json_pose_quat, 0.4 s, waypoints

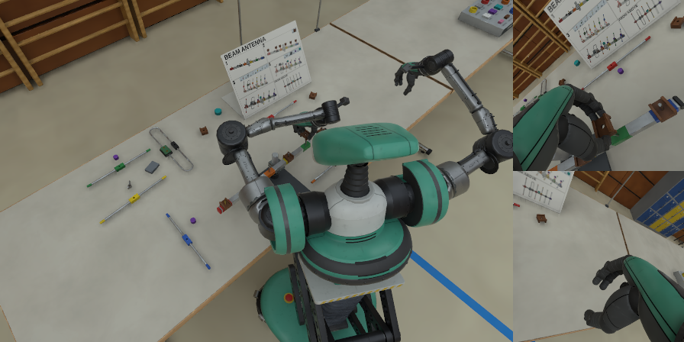R 576 -406 241, 0 0 -100, 100 1 0, 41, tips 15 19 124, 23 75 125, 6 74 125, -10 40 66, -22 39 59. L 493 4 159, -1 -1 -100, -86 -50 1, 27, tips 15 -24 124, 24 -66 125, 6 -66 125, -10 -42 56, -22 -42 51. Base. Camera -353 353 1157, 58 -11 -81, -20 -98 -2
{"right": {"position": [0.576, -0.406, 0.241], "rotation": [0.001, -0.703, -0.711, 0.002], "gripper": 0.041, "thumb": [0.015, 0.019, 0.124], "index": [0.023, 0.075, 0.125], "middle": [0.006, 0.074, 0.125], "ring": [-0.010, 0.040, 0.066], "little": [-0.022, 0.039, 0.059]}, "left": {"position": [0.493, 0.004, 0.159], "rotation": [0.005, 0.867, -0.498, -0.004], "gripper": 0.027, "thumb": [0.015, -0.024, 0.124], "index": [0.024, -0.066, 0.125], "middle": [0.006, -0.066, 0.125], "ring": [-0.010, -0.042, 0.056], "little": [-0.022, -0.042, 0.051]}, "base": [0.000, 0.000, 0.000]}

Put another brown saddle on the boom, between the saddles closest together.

{"right": {"position": [0.575, -0.407, 0.241], "rotation": [0.000, -0.699, -0.715, -0.001], "gripper": 0.042, "little": [-0.021, 0.039, 0.059]}, "left": {"position": [0.488, 0.003, 0.153], "rotation": [0.003, 0.868, -0.497, -0.004], "gripper": 0.013, "thumb": [0.016, -0.042, 0.119], "index": [0.022, -0.057, 0.123], "middle": [0.006, -0.058, 0.123], "ring": [-0.010, -0.041, 0.057]}}
